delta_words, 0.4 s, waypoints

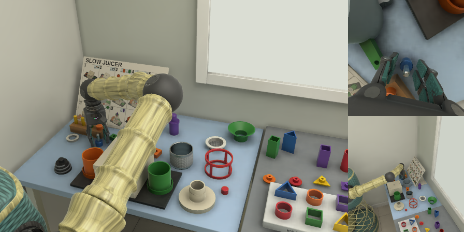R -329 893 1266, 0 100 -1, -93 0 -36, 48. Base. Camera 926, -1 53 85, 100 1 0

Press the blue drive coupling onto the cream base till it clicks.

R left 1 down 6 tipaway 0 B500500500
